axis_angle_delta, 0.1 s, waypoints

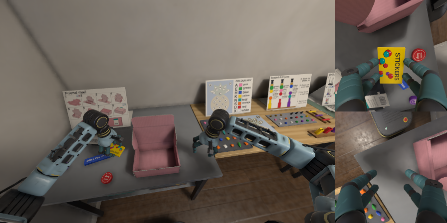R 416 -238 913, 0 9 -100, 38 92 9, 58, tips 19 -37 131, 19 37 131, -19 37 131, -19 -37 131. L 496 223 908, 2 0 -100, -91 42 -1, 49, tips 19 33 131, 19 -33 131, -19 -32 131, -19 33 131. Base. Camera 137 -13 1445, 75 -11 -66, -15 -99 0

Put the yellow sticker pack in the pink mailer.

right position: 0.0 0.0 0.0; rotation: -0.60 -0.44 0.67 0.5; gripper: 5.8; thumb: 0.0 0.1 0.0; index: 0.0 0.0 0.0; middle: 0.0 0.1 -0.1; ring: 0.0 0.0 0.0
left position: -3.2 -0.6 0.0; rotation: 0.01 0.04 -1.00 22.6; gripper: 3.4; thumb: 0.0 -1.0 -0.2; index: 0.0 1.6 -0.3; middle: 0.0 1.6 -0.3; ring: 0.0 -1.6 -0.3
base: 0.0 0.0 0.0
